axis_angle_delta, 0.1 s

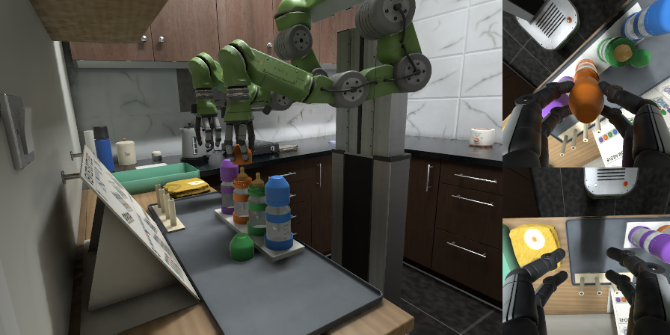R 443 -220 221, 0 0 -100, 1 100 0, 56, tips 19 -36 147, 18 36 147, -18 36 147, -18 -37 147. L 449 47 210, 0 0 -100, 69 73 0, 30, tips 19 23 145, 18 -23 145, -18 -22 145, -18 23 145. Base. Camera 804 759 354, -46 -86 -22, -87 48 -5

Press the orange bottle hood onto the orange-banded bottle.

right position: 0.0 0.0 0.0; gripper: 5.6; thumb: 0.0 0.0 0.0; index: 0.0 0.0 0.0; middle: 0.0 0.0 0.0; ring: 0.0 0.0 0.0
left position: 0.0 0.0 0.1; rotation: -0.05 0.29 0.95 0.1; gripper: 1.5; thumb: -0.1 -2.4 -1.0; index: 0.0 3.5 -1.7; middle: 0.0 3.3 -1.6; ring: 0.0 -3.7 -1.8
base: 0.0 0.0 0.0
